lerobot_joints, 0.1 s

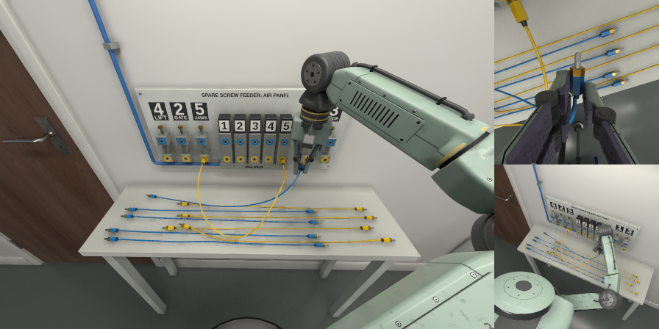R joints 76 112 -71 102 115 -101 53, 655 -155 232, 3 0 -100, -35 -94 -1, 12. Torso joints 597. Base. Head 0 38. Camera 242 0 560, 79 0 -61, 0 -100 0
{"j1.pos": 76.5, "j2.pos": 112.3, "j3.pos": -70.8, "j4.pos": 101.6, "j5.pos": 115.3, "j6.pos": -101.3, "j7.pos": 52.5, "grip.pos": 10, "t1.pos": 597.1, "forward.pos": 0.0, "left.pos": 0.0, "turn_left.pos": 0.0, "pan.pos": 0.0, "tilt.pos": 37.9}

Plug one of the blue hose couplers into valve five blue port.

{"j1.pos": 69.0, "j2.pos": 113.3, "j3.pos": -69.7, "j4.pos": 94.5, "j5.pos": 114.8, "j6.pos": -105.0, "j7.pos": 38.8, "grip.pos": 0, "t1.pos": 597.3, "forward.pos": 0.0, "left.pos": 0.0, "turn_left.pos": 0.0, "pan.pos": 0.0, "tilt.pos": 37.9}
